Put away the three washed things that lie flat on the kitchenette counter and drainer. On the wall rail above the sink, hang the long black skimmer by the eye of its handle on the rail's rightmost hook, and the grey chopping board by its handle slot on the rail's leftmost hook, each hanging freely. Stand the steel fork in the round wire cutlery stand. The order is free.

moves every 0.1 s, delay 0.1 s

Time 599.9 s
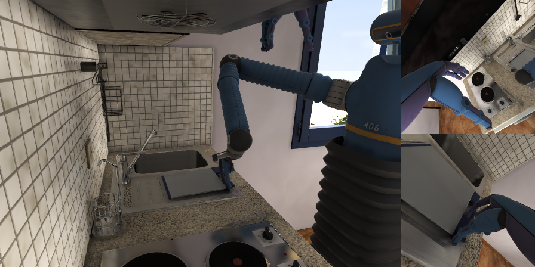C516 R536616485504600501472500596040t514502643i515578642m506536566r491535558e544499564 L563486423500600500596500528116t515527639i523389642m506389642r490388637e638464322

R534498508e501497501
R533497507
R534498508t502513502m500501500
R534498508501499500500
R533499508
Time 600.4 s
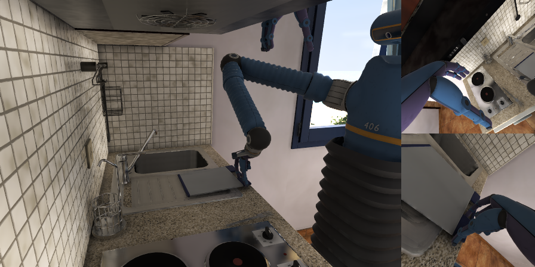C516 R554616489504600501471500596041t515501643i515578642m506537566r491535558e544498566 L563486423500600500596500528116t515527639i523389642m506389642r490388637e638464322

R530499507501500500500
R522501506501501501500
R515503504500500502500e498503495
R509503502500500502500e498502495
R506502501e498502495
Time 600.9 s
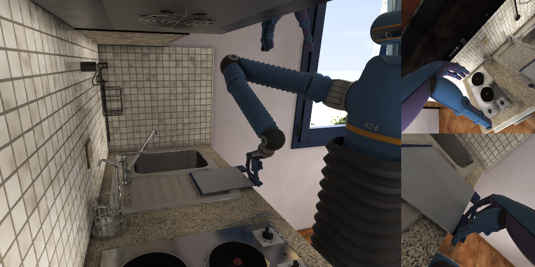C516 R564618492502600501471500596041t516501643i515578642m506537566r491535558e544499566 L563486423500600500596500528116t515527639i523389642m506389642r490388637e638464322

R503501501
hold
hold
R502499500500500502500t500507501i500493499
Rt500501500i500500501
R502499499500500501500t500499500i500501500
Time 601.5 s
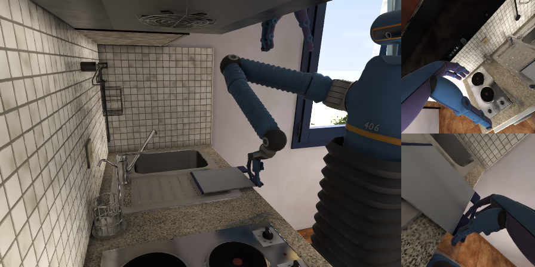C516 R564618492500600500472500596041t516501643i515579642m506537566r491535558e544499565 L563486423500600500596500528116t515527639i523389642m506389642r490388637e638464322

R502499497
R502499497t500498500i500500499
R501499497
R501499498t500495499i500504500m500500501r500500501
R501501499t500492498i500510500m500498506r500498506
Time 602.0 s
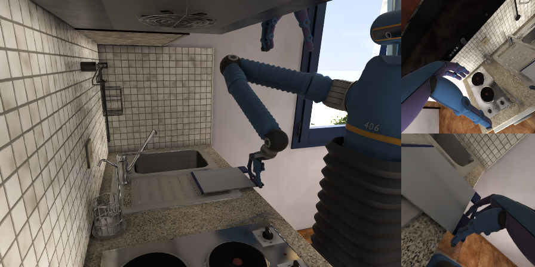C516 R565618490500600500472500596045t516499643i515581642m506537566r491535558e543500563 L563486423500600500596500528116t515527639i523389642m506389642r490388637e638464322

R501505500t499491501i500512500m500497509r500498506
R501509501t500495499i500507500m500498509r500499507
R501511501t500498499i500502500m500500507r500498506
R501510500m500500505r500498505
R501506500
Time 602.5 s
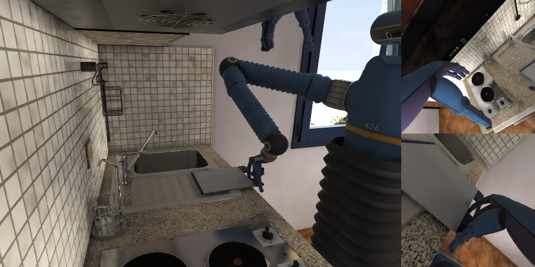C516 R565623490500600500472500596059t515489641i515593642m506534578r491532568e542503562 L563486423500600500596500528116t515527639i523389642m506389642r490388637e638464322

Rt500502500
Rr500500501
hold
Rt500503501
Ri500497500
Ri500495500
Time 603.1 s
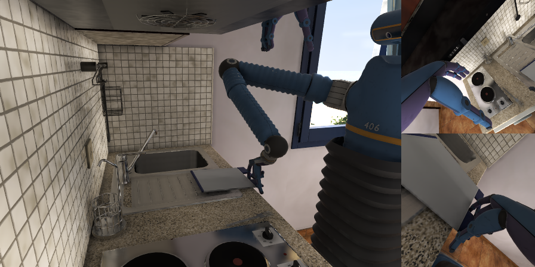C516 R565624490500600500472500596058t515490641i515592642m506534580r491531571e542504562 L563486423500600500596500528116t515527639i523389642m506389642r490388637e638464322

Ri500495500
Rt500501500i500495500
Ri500495500
Ri500495500
Ri500495500
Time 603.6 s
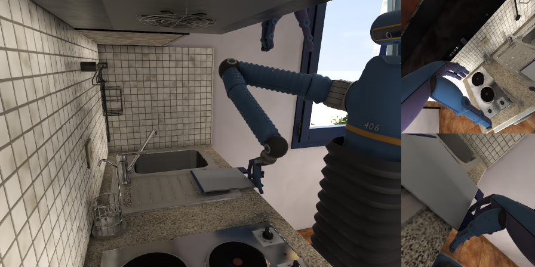C516 R565624490500600500472500596054t515490641i515583642m506534580r491531571e542504562 L563486423500600500596500528116t515527639i523389642m506389642r490388637e638464322

Ri500495500
Ri500495500
Ri500499500
Rt500511503i500492499m500500499r500500499
Rt500522505i501481496m500500496r500500496
Rt501533506i502470492
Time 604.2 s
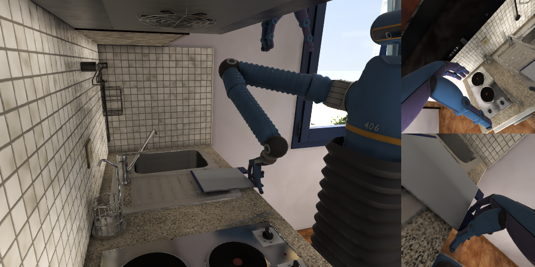C516 R565624490500600500472500596049t514492641i515579642m506534579r491531570e542504562 L563486423500600500596500528116t515527639i523389642m506389642r490388637e638464322

Ri502470492m500500496r500500496
Rm500500496r500501496
Ri503470492m500500496
Rt502525503m500500496r500501497
Ri502470492m500500496r500501497
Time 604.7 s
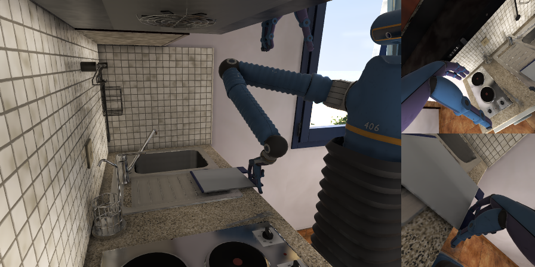C516 R565624490500600500472500596042t514498644i516578642m506534572r491532563e542504562 L563486423500600500596500528116t515527639i523389642m506389642r490388637e638464322

hold
Rm500501497r500501497
hold
Ri502471492m500502498r500502498
hold
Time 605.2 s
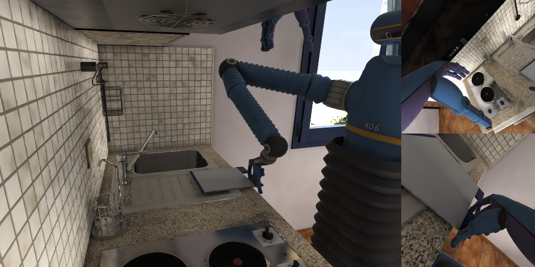C516 R565624490500600500472500596043t514498644i515578642m506536567r491535558e542504562 L563486423500600500596500528116t515527639i523389642m506389642r490388637e638464322

hold
R499495496499501500500
R495490491498503499500
R490484482495506497500
R487478474492509495500
R483471468490511494500e503493506
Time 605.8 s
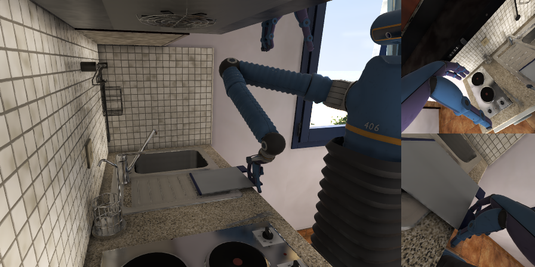C516 R562620484503600493478507597041t514499644i515576641m506536567r491535558e543503565 L563486423500600500596500528116t515527639i523389642m506389642r490388637e638464322

R479468465489511494500e503492505
R477467466488512494500i502478495
R477469468487512494500t500524502i501481496
R475467470486512494500
R472467472486513494500
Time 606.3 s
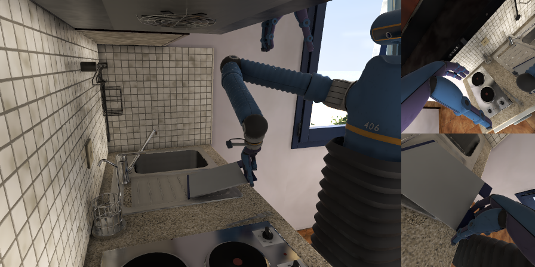C516 R551603465511595470502530595033t516504645i515568640m506536567r491535558e545501570 L563486423500600500596500528116t515527639i523389642m506389642r490388637e638464322

R470467475486513494500i502481496e502504509
R470466477486513495500t500526501i503477495e502504509
R470465481485513495500t499525501m500501499e503505512
R469466485484512495500t499524500i502477493e504507516
R468466489484512495500t499514499i502477492
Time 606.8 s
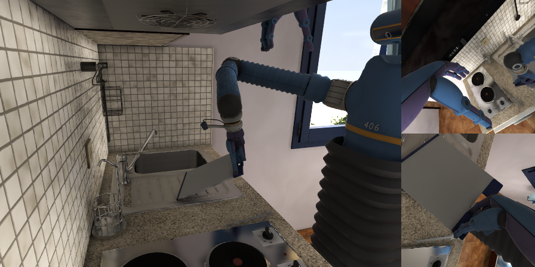C516 R534585450510582443530552580014t516521646i516562641m506537564r491535558e546503577 L563486423500600500596500528116t515527639i523389642m506389642r490388637e638464322

R469467493484512495500i502481493m501500502
R469467497484512496500
R469468501484512496500r500500499
R471470505484511495500t499511500
R472472508484511495500i502479492
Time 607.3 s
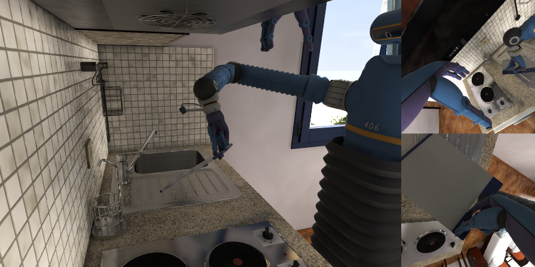C516 R516568447503560420551568553013t516522645i516562641m506537564r491535558e550509589 L563486423500600500596500528116t515527639i523389642m506389642r490388637e638464322

R472473511483511496500e509514522
R474476514483510496500i502480493
R475478518482509495500i502479492
R476480521482508495500i502479493
R478483524482508496500
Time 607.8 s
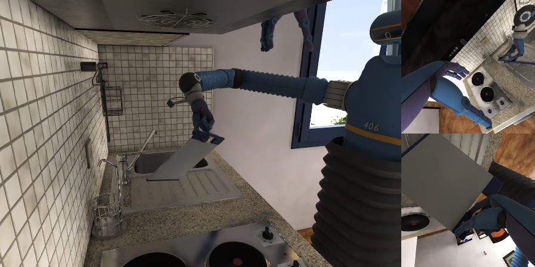C516 R500554453491532406566573518013t516521645i516561641m507537564r491535557e556519602 L563486423500600500596500528116t515527639i523389642m506389642r490388637e638464322

R480485525482508496500
R481486523483509495500t498512500
R481484519484510494500i501481493e511517516
R481480511486512493500i501482493
R481477504489515491500
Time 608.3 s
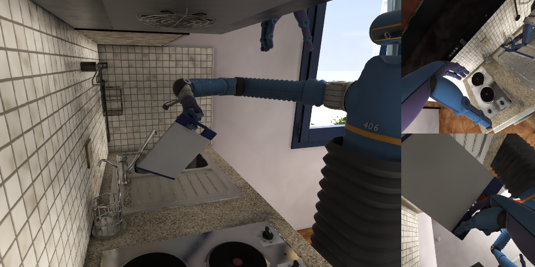C516 R487545465476503403574565484012t516522645i516560641m507537564r491535557e562529613 L563486424500600500596500528116t515527639i523389642m506389642r490388637e639465322

R482473498492517489500
R482471494493518488500t499522499i503473491
R482471493493518488500
R481472494493518489500t499522499
R478473498493519489500t499521498
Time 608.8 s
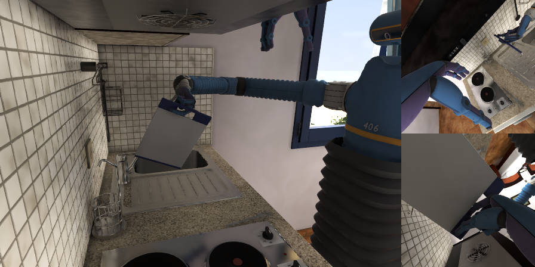C516 R475531464447498416575544451007t515524646i520555642m507537564r491535557e563526613 L563486423500600500596500528116t515527639i523389642m506389642r490388637e639465322

R475475503493519489500t501522498i498478490
R469479511492519490500
R464483518491519492500t502521499e498493497
R460486525490519493500e499497499
R458487529490518493500e498499498 Le498501500
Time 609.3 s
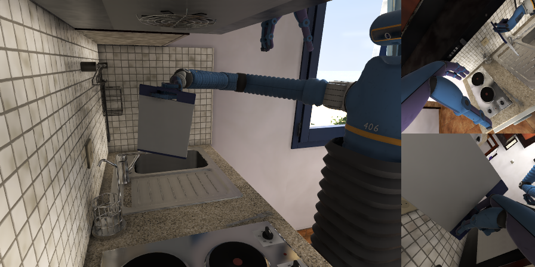C516 R456520471421499439559521422007t515524645i514555642m506538564r491535557e563521613 L563486423500600500596500528116t515527639i523389642m506389642r490388637e638464322

R457489531490518493500e497499496
R457493530491519494500
R457488531493519496500
R459492533496518496500
R462494533499516497500
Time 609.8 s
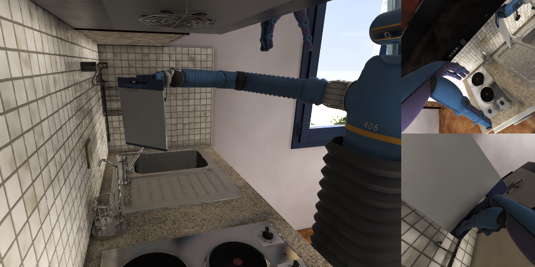C516 R430516489405501469531501405007t515525645i514555642m506538564r491535557e562516611 L563486424500600500596500528116t515527639i523389642m506389642r490388637e639464322

R466496530500514498500
R472497524501510498500
R477497517501507499500
R485497510
R493498504500502499500
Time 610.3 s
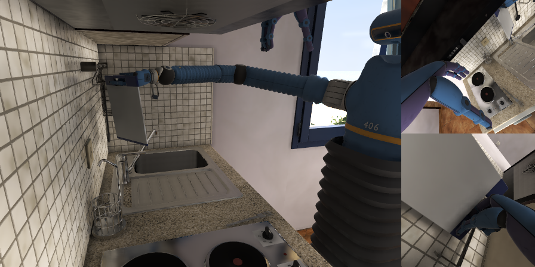C516 R413516504401503488512501401007t514525645i515555642m506538564r491535557e560510607 L563486424500600500596500528116t515527639i523389642m506389642r490388637e639464322

R498497501
hold
hold
hold
hold
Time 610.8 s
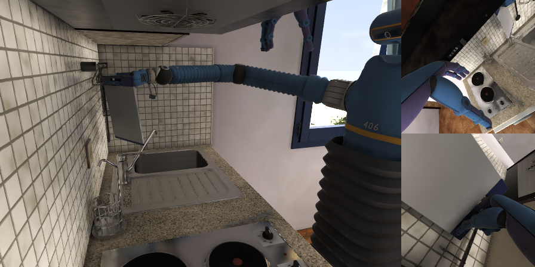C516 R412516505401504489511501401007t514525645i515555642m506538564r491535557e560509606 L563486423500600500596500528116t515527639i523389642m506389642r490388637e639464322

hold
hold
R503496498
hold
hold
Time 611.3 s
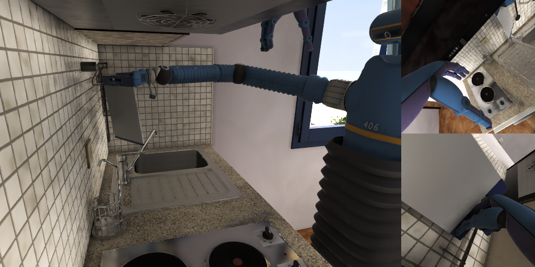C516 R412516504401504489511501401007t514525645i515555642m506538564r491535557e560509606 L563486424500600500596500528116t515527639i523389642m506389642r490388637e639464322

Rt501521499
hold
hold
R502498499500501499500
R502498499499503500500
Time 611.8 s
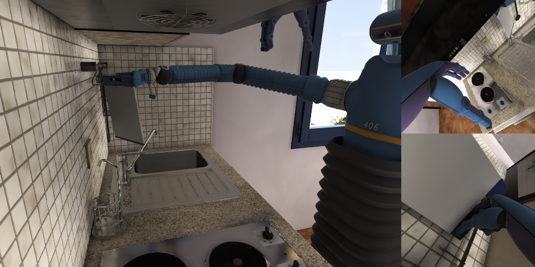C516 R412516504401504489511501401006t514525645i515555642m506538564r491535557e560508606 L563486424500600500596500528116t515527639i523389642m506389642r490388637e639464322

R503497498499506500500
R503499498500508500500
R503497498500511501500
R503499498499513501500
R502499498499513501500
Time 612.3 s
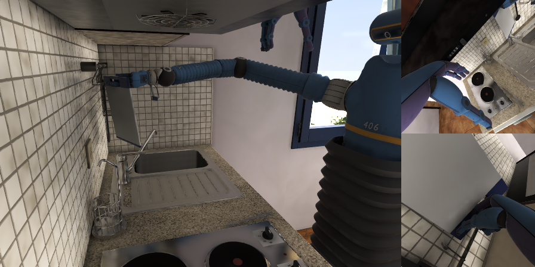C516 R412517505400502506494500400006t514525645i515555642m506538564r491535557e560498603 L563486423500600500596500528116t515527639i523389642m506389642r490388637e639464322

R502500499500513500500
R502500499500514500500
R502499499499514501500e492489480
R502499499499514501500e490501483
R502500499500514501500e489507484
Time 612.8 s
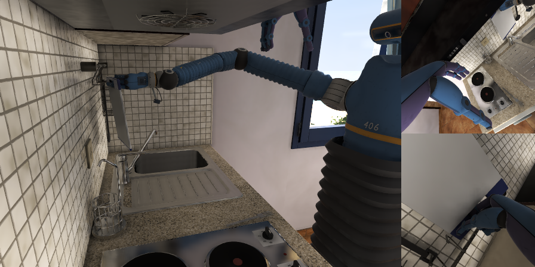C516 R412518506405500530470499405006t514525645i515555642m506538564r491535557e558490595 L563486423500600500596500528116t515527639i523389642m506389642r490388637e639464322

R502500499500514501500e488509484
R502499498499513501500
R502499498499511501500
R502498498500509501500
R502498499500506500500
